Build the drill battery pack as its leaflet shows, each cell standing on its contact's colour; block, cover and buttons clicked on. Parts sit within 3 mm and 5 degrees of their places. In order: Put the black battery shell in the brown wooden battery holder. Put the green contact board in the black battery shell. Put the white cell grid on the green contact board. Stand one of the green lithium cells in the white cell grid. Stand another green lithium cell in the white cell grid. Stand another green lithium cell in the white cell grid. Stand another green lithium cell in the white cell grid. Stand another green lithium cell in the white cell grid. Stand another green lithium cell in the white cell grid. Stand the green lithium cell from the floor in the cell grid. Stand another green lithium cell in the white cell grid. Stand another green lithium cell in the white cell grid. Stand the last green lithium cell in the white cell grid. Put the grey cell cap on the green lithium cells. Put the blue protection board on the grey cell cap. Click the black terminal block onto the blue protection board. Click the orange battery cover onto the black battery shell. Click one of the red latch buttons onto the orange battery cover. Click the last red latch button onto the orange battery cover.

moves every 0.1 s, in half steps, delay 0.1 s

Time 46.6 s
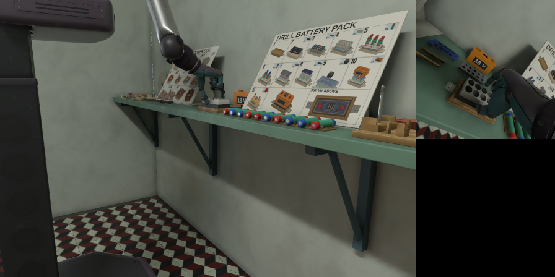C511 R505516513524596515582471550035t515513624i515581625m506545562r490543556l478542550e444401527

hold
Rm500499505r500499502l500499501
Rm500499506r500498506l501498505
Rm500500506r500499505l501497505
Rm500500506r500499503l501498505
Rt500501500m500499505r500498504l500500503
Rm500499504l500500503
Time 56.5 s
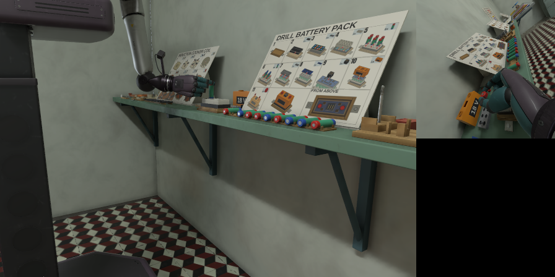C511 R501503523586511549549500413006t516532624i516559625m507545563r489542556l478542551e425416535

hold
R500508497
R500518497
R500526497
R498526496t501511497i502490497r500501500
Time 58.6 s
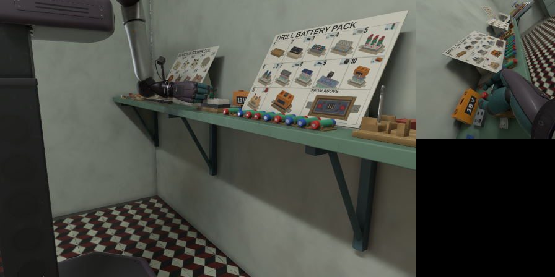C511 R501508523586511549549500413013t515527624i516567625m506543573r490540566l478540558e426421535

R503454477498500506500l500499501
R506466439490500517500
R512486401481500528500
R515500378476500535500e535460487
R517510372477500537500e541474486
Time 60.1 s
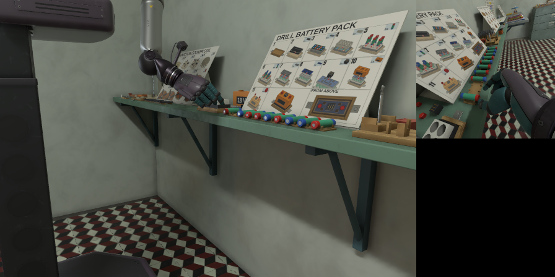C511 R507517475567564538551497414013t515527624i516567625m506543574r490540566l478539559e450415528

hold
R510512503
R521526509500498500500e504522501
R529536512e510532497
R529536515502496501500e507534498
R518526509e507522498
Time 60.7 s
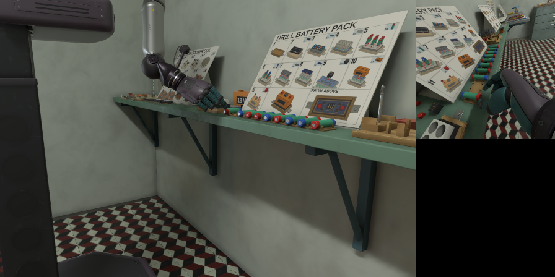C511 R510520476566564538552497414013t515527624i516567625m506543574r490540566l478539559e450418527

hold
R501502498500500500500
Rt500505500i500496500
Rt500509500
Rt500504500i500495500
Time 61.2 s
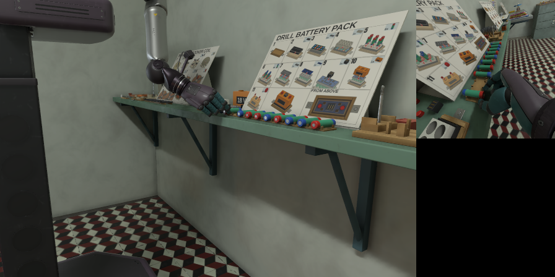C511 R512523478566564539552498415012t515528624i516566625m506543574r490540566l478539559e451420527

Ri500495500
Rt500497500i500495500
Rt500505499i500495499
Rt501513497i501491497m500500497r500500497l501501498
Rt501519495i502488495
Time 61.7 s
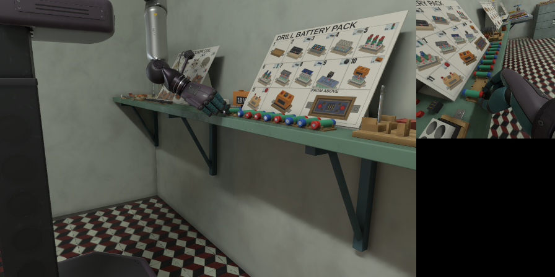C511 R512523478566564539552498415007t515530624i515560626m506543574r490540566l478539559e451420527

Ri502487495m500500497r500500497l501501497
Rt502517495i503485495m500500497r500500497
Rt502516495m500500497l500500498
Rm500500497r500500497l500500498
hold
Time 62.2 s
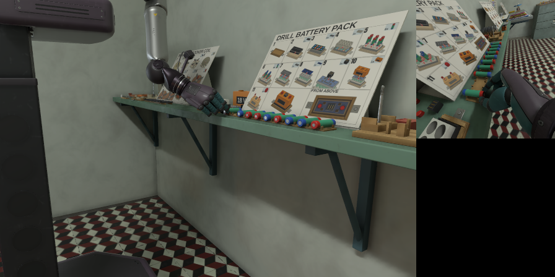C511 R512523478566564539552498415004t515533624i516561626m506544569r490540562l479540555e451420527

Rm500500497r500501497l500501498
hold
R501488498
R500468497m500501497r500501498l500501498
R500448507502498511500
R496434522501494531500
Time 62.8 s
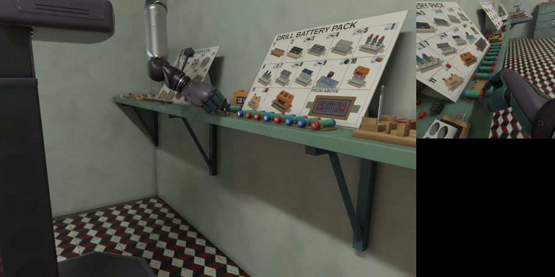C511 R512520478566565539552498415004t515533624i517561626m506544564r490541557l478542552e451419527

R495428536500490550500r500501499
R492426544497486560500
R490426550493482565500
R490426553488478566500
R490430556482474564500
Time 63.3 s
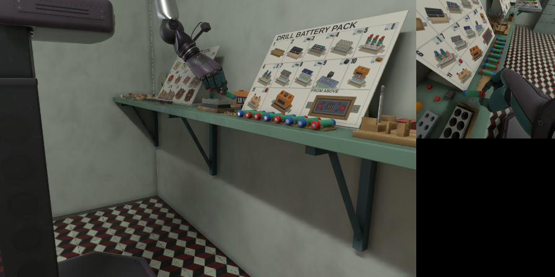C511 R510506487533585542556518419005t515533624i517561626m506545563r490542556l478542551e451383515

R489436557476472562500
R490442560471470558500e463454479
R490446563465468553500e471480498
R490452566458468549500t503516495r500501499
R486460568453468542500
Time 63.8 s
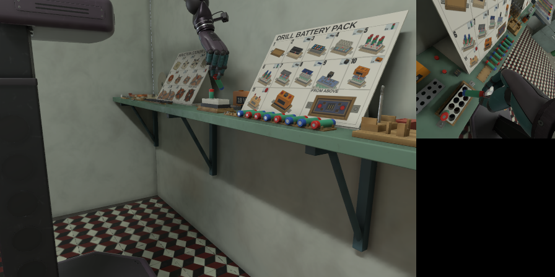C511 R506494499486596525562528427005t515533624i517561626m506545563r490542556l478542551e442365506

R484468571448470536500
R482476574443472529500
R480484573439476524500
R479490574435480516500
R479500567439484511500
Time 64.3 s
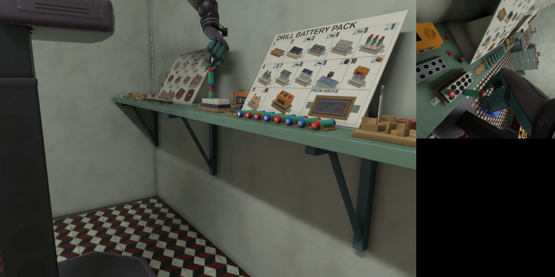C511 R502488513462590480572515432004t516533624i517561626m506545563r490543556l478542551e437375517

R480512555448488506500
R485516536463494502500
R491514518
hold
hold
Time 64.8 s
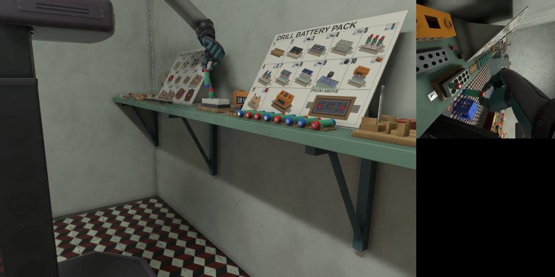C511 R499489522461578451576497435004t516533624i517561626m506545563r490543556l478542551e435394528

hold
R497500498497500500500
R497504498494500501500
R497518498494500501500
R500532497494500501500
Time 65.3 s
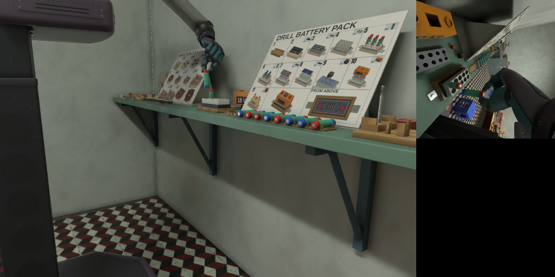C511 R498490522461577450576496435004t516533624i517561626m506545563r490543556l478542551e435395528

R500544497
R500546497
R500534497
hold
R500504497
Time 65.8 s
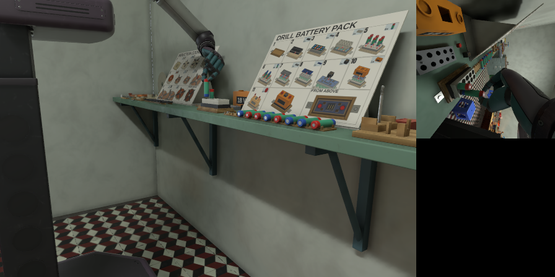C511 R498498522461576448576494435004t516533624i517561626m506545563r490543556l478542551e437402530

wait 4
R498500499
R498502499
R498506499t503516495i501484494
R500508497
R500510497
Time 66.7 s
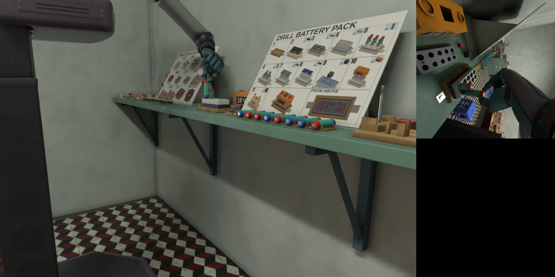C511 R498499522461576448576495435004t516533624i516561626m506545563r490543556l478542551e437403530

R500510497
R500498497
hold
hold
hold
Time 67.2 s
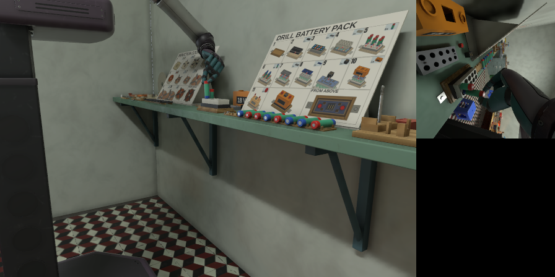C511 R498500522461576448576495435005t517533624i515561625m506545563r490543556l478542551e437404530

hold
hold
R498494496
R498488496
R500488497
hold
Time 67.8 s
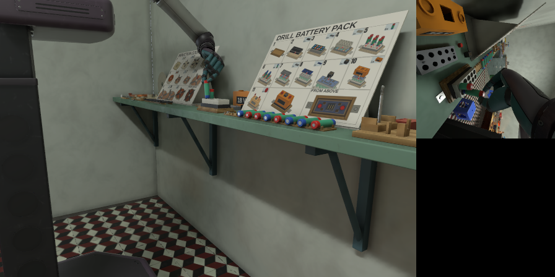C511 R498499522461576448576495435005t517533624i515561625m506545563r490543556l478542551e437403530

Rt500516495
hold
hold
R500498497505500504500
R501498496510500510500
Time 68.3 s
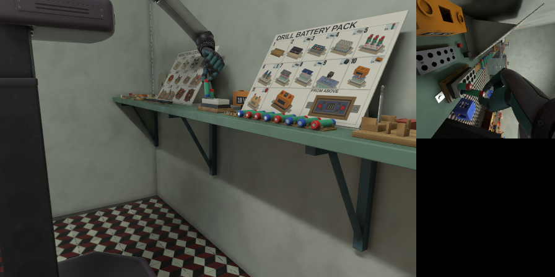C511 R498498522461576448576495435005t516533624i515561625m506545563r490543556l478542551e437403530

R502498494512500514500
hold
R501500496
R498504499
R498506499
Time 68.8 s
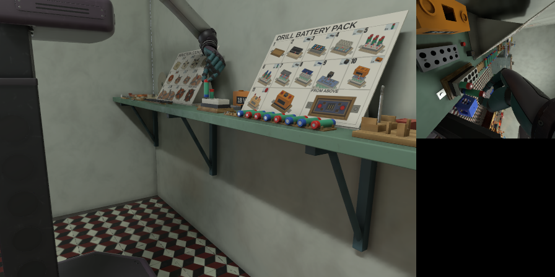C511 R498499522456576452576503435005t516533624i515561625m506545563r490543556l478542551e439400528

R500508497
R500510497
R500512497
R500512497
hold
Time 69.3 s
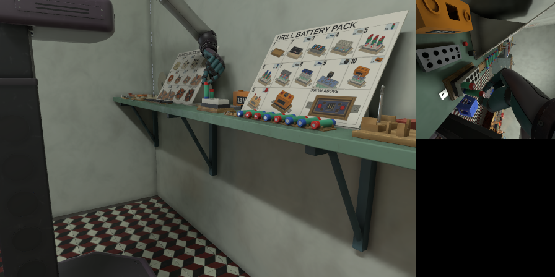C511 R498501522456576452576503435005t516533624i515561625m506545563r490543556l478542551e440401529

Rt500516495
hold
hold
R500508497
R500518497
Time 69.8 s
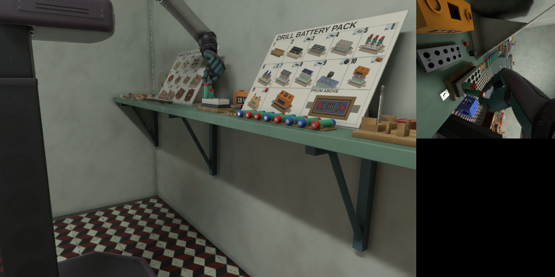C511 R498502522456576452576503435005t516533624i515561625m506545563r490543556l478542551e440402529

R500526497
R500526497t500512496i502488496
R500518497t500504499i501496499
Rt500499500i500501500
Rt500497500i499503500
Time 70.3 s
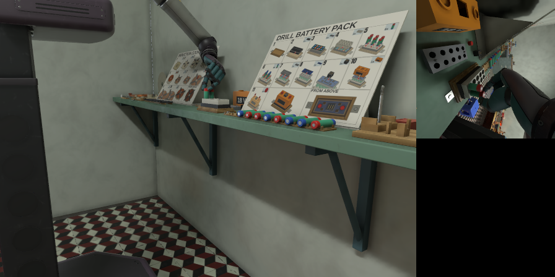C511 R498507522456576452576503435006t516532625i516561626m506545563r490543556l478542551e441406529

Rt500495500i499505500
Rt500495500i500505500m500499505r500498504l501498502
Ri500503500m500499504r500499503l500499503
Rt499499500m500499508r500498507l501498506
Rr500499504l500499503
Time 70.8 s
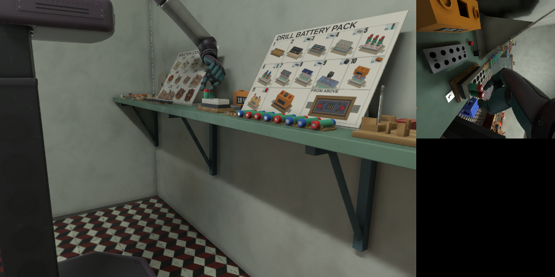C511 R498507522456576452576503435014t516527625i515567626m506544566r490541558l478541553e441406529

Rm500501504l501498503
Rm500500502r500500502l500499503
Rm500500502
Rm500500502r500500502
Rr500500502
hold
R500486497
R500464497m500500501
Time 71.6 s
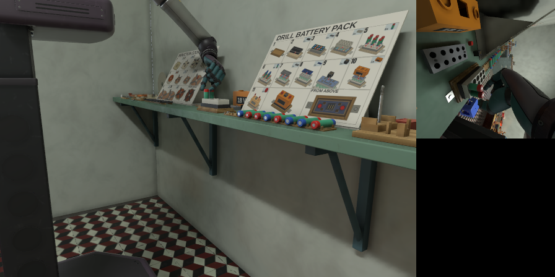C511 R498507522456576452576503435014t515527625i515567626m507543574r490540565l478539559e441406529

R505458481511502498500
R514474448532506494500
R524496415548510489500
R529510396559512485500
R529516392561516479500
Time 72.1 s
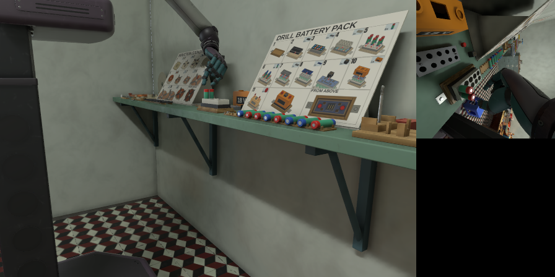C511 R501502516457583465574511434014t515527625i515567626m507543574r490540565l478539559e441393525

R529516392561518473500
R528516393558520466500
R525516394555522461500
R524518395550524457500
R524518395545524454500
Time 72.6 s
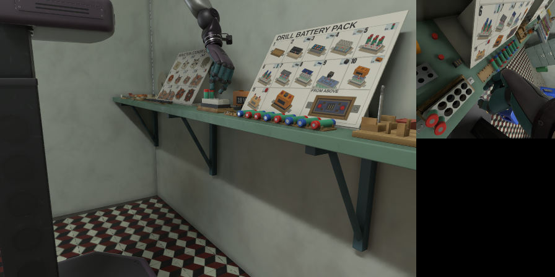C511 R507507495473596510569526433014t515527625i515567626m507543574r490540565l478539559e451376510

R525518398539526449500
R525520398534528445500
R523520400529528442500
R522522401526528439500e596576453
R523522404520528437500
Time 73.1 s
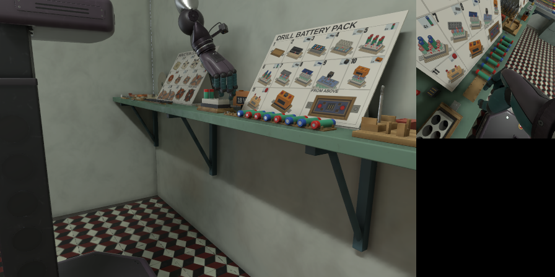C511 R514511474514591539565521427014t515527625i515567626m507543574r490540565l478539559e470376493

R521524406516528436500
R519524412510526440500
R518522423505522446500
R514516442502516461500
R507508468500510477500
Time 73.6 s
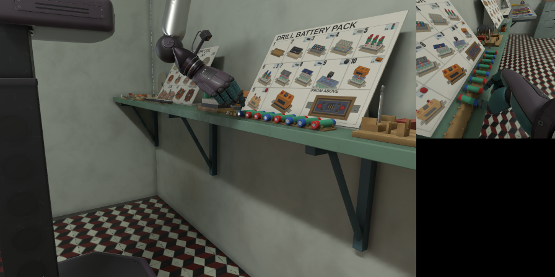C511 R521516454558571540554503416014t515527625i515567626m507543574r490540565l478539559e487401488

R501502486500504490500
hold
hold
R500498500
hold
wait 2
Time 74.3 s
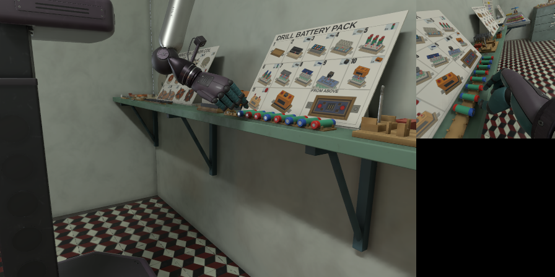C511 R522516450567564538551498414014t515527625i515567626m507543574r490540565l478539559e490408487

R499498502
hold
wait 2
R508512506
R519526512
R525536517
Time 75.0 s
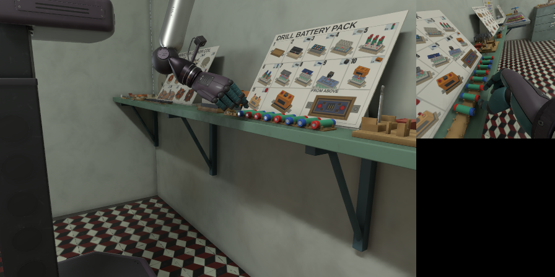C511 R522517451567564538551498414014t515527625i515567626m507543574r490540565l478539559e490408487

R526536515
R517526510
hold
hold
Rt500506500i500494500
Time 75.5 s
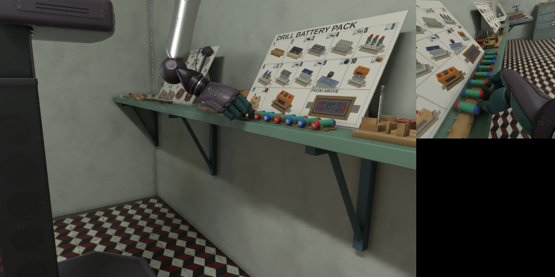C511 R527523454567564538551498414014t515527625i515567626m507543574r490540565l478539559e490413488

hold
Rt500506500i500494500
Ri500496500
Rt501506498i501493498m500500499
Rt501512496i502487496m500500497r500500497l501501498
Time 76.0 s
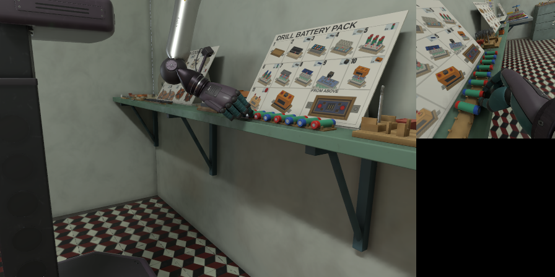C511 R527523454567564538551498414006t515532625i515562626m507543574r490540565l478539559e490413488

Rt502516494i503484494
Rm500500497l501501497
Rt502516495i503484494m500500497r500500497
Rt501516495m500500497l500500498
Rm500500497r499500497l500500498
